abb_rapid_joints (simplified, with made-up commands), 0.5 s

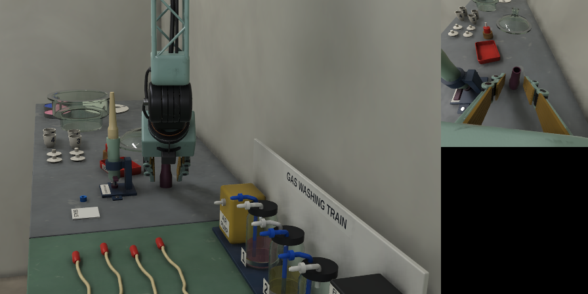R joints 63 59 120 127 46 0, 561 -597 42, 71 -12 -69, -16 -99 0, 56. Torso joints 226. Camera -846 -320 526, 92 -27 -28, -28 -96 2
MoveAbsJ [62.5,59.4,120.4,126.5,46.2,0.4], v10, fine, tool0;
g_MoveTo 55.6;
Set_torso [226.3];

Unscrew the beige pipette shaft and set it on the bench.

MoveAbsJ [58.7,46.9,123.1,120.0,28.7,19.0], v200, fine, tool0;
